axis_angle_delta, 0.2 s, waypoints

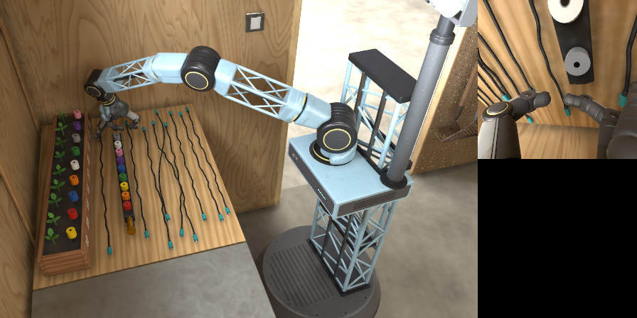R 716 -564 913, -28 -15 -95, 90 -40 -20, 21, tips 0 -23 158, 30 125 156, 0 21 160, -30 125 157. Base. Camera 822 1015 2073, -28 -70 -66, -93 36 2

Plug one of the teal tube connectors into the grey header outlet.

position: -2.9 0.1 0.2; rotation: -0.24 -0.97 0.06 0.1; gripper: 2.0; thumb: 0.0 0.0 0.0; index: 0.0 -0.1 0.1; middle: 0.0 0.0 0.0; ring: 0.0 0.0 0.0
base: 0.0 0.0 0.0
